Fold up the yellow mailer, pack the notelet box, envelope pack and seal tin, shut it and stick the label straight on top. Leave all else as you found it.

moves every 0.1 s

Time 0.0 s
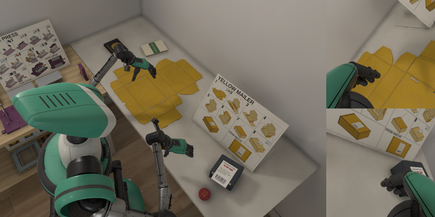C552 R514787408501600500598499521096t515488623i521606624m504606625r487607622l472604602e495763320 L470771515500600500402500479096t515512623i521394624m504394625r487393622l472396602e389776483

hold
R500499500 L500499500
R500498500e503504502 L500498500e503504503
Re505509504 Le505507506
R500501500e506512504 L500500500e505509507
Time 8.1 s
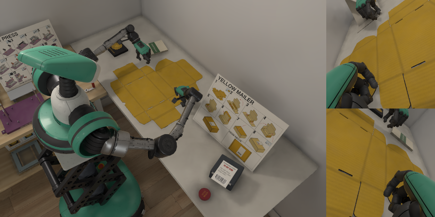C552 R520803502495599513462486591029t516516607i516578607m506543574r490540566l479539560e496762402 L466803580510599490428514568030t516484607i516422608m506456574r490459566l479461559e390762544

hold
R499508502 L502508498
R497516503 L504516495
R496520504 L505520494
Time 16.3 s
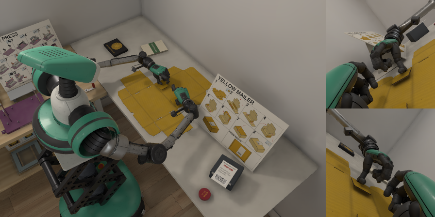C552 R514804512476577559470436571030t516516607i516578607m506543574r490540566l479539560e485778402 L500806533546577456444564553030t516484607i516422608m506456574r490459566l479461559e391772538

Le498484512
Le499484511
L500503501e500484510
Le501484509
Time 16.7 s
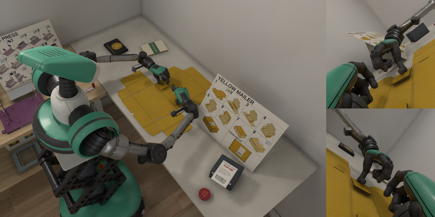C552 R514804512476577559470436571030t516516607i516578607m506543574r490540566l479539560e485778402 L500806533546577456444564553030t517484607i516422608m506456574r490459566l479461559e391764543

Rt500497499 Lt500502500e502483508
L500503501500500500500e503485506
Lt499501499e502492502
hold
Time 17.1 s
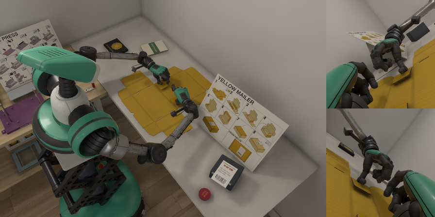C552 R514804512476577559470436571030t516516607i516578607m506543574r490540566l479539560e485778403 L500806533546577456444564553030t517484607i516422608m506456574r490459566l479461559e392758546

hold
Lt499502499
hold
R500498500499500500500 L500495501501500501500
R501484500495500498500 L499481501504500504500e492491507
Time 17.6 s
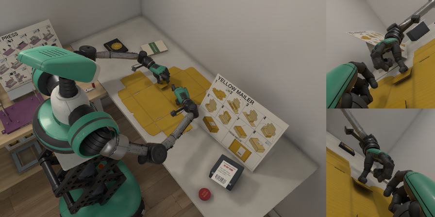C552 R514804512476579557470438573031t516515607i516578607m506543574r490540566l479539560e486778402 L500804533545578458443562553030t516484607i516422608m506456574r490459566l479461559e391758546

R503470497491500496500t501498499 L498469503506500508500e490484510
R505464492488500495500t501500499 L494465506509500510500t500501500e492479511
R504470485487499495500t500501499 L487470508510500510500t501500500e488478511
R501476477488499495500 L478476508509500510500
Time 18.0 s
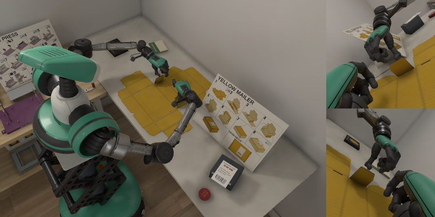C552 R516791507482589542466454582030t516516607i516578607m506543574r490540566l479539560e493769398 L495791536534589469435546561030t516485607i516422608m506456574r490459566l479461559e386750551

R496485468489500495500 L468485507508501509500t500499500
R491491461490500496500e507487463 L461491505507501508500
R487496458491500497500 L457496502506500507500
R485500458492499497500 L456499499505500507500
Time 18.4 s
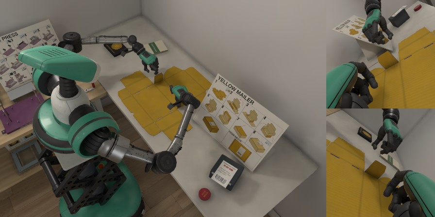C552 R511788490488595529464469588030t516516607i516578607m506543574r490540566l479539560e495764383 L478788539523595479431532565030t516484607i516422608m506456574r490459566l479461559e372742555

R483504460493499497500 L456504497505500506500
R481508462493500498500 L458509494504501506500
R479512463494500498500 L459513492504501505500
R477515464494499498500 L459516490504500505500
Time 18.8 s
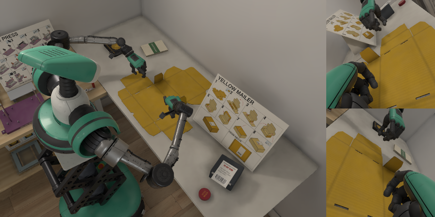C552 R503792473493598520463479590030t516516607i516578607m506543574r490540566l479539560e492760366 L460793537516598486429522567030t516484607i516422608m506456574r490459566l479461559e357739555

R476517466495499499500 L460518489503500505500
R478519469495500499500 L463519489503501504500
R481520474496500499500 L468520490502501504500
R483522479497499499500e493489481 L475522492
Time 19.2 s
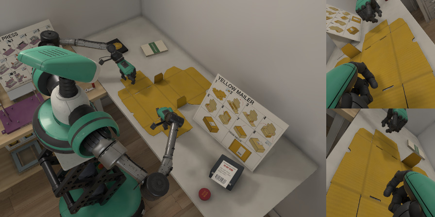C552 R494800461495599514462485591030t516516607i516578607m506543574r490540566l479539560e488756353 L444801532511599490428515568030t516484607i516422608m506456574r490459566l479461559e344737552

R486524485 L482524493501500501500
R488525489 L486526493
R491520492 L490519495
L495509497
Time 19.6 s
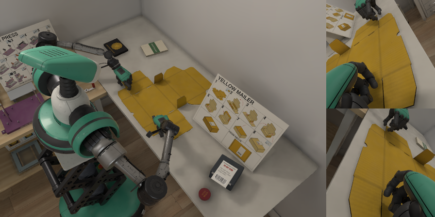C552 R489810457495599513461486591030t516516607i516578607m506543574r490540566l479539560e485754349 L439810530510599490428514568030t516484607i516422608m506456574r490459566l479461559e340738550

L499502499
hold
hold
R500502500 L500501499
R499505498 L500504498
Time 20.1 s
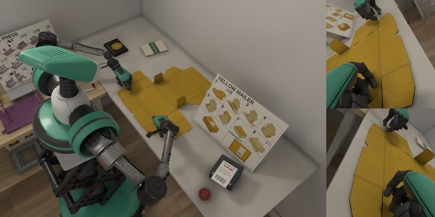C552 R490810457495599513461486591030t516516607i516578607m506543574r490540566l479539560e485754349 L439811530510599490428514568030t516484607i516422608m506456574r490459566l479461559e340738550

R499507497 L500507497
R499507497 L500508497
R498506499 L500506497
R498504502 L501503496
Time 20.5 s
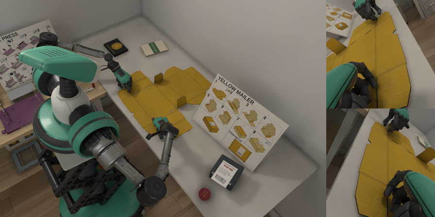C552 R489813456495599513461486591030t516516607i516578607m506543574r490540566l479539560e484754348 L439814528510599490428514568030t516484607i516422608m506456574r490459566l479461559e341739551

R497502504 L502502496
R496502504 L503502496
R496502504 L504502495
R497501505 L504502495
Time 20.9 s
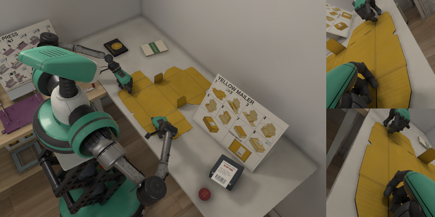C552 R488813457495599513461486591030t516516607i516578607m506543574r490540566l479539560e485756349 L440814527510599491428514568029t516484607i516422608m506456574r490459566l479461559e342739551

R497501504 L503502496t501501500
hold
hold
Rt501501500 L501502498499500500500
Lt501498500
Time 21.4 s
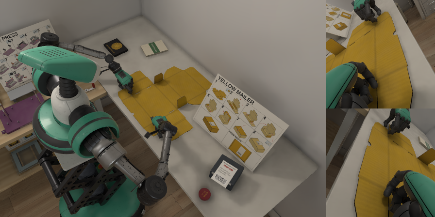C552 R488813458495599512461487591031t516515607i516578607m506543574r490540566l479539560e485756350 L440814526510599491428513568031t516485607i516422608m506456574r490459566l479461559e342739551

Rt501502499 Lt501498499
R498499502 L501500497
R498494503t501503499 L501495497t501498499
R497487504 L502487496t501497499
R496481505 L504481494
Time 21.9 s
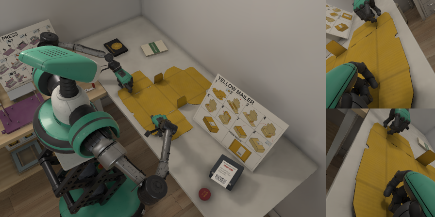C552 R488810458495599513461487591031t516514608i516578607m506543574r490540566l479539560e485755350 L440811526510599491428513568032t516486608i516422608m506456574r490459566l479461559e342739551

R493478508 L506477490
R491476513t501504498 L509476486t501496498
R488477517 L512478482
R486481520t501505498 L514481479t502495498
